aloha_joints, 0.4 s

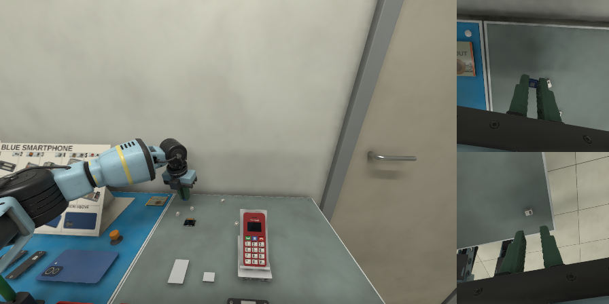R joints 145 58 -102 133 103 -87 55, 383 -231 89, 0 0 -100, 33 -94 0, 22. L joints 124 52 -88 80 -96 86 -143, 627 380 53, 16 3 -99, 15 -99 0, 13. Torso joints 306. Base. Head 22 22. Camera 231 35 442, 86 35 -38, 37 -93 0
[2.170, 0.905, -1.530, 1.404, -1.671, 1.495, -2.492, 0.11, 2.531, 1.009, -1.775, 2.326, 1.797, -1.521, 0.952, 0.20, 0.306, 0.000, 0.000, 0.000, 0.383, 0.385]

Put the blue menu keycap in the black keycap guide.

[2.184, 0.952, -1.511, 1.696, -1.667, 1.559, -2.217, 0.09, 2.532, 1.009, -1.774, 2.326, 1.797, -1.522, 0.952, 0.20, 0.306, 0.000, 0.000, 0.000, 0.383, 0.385]
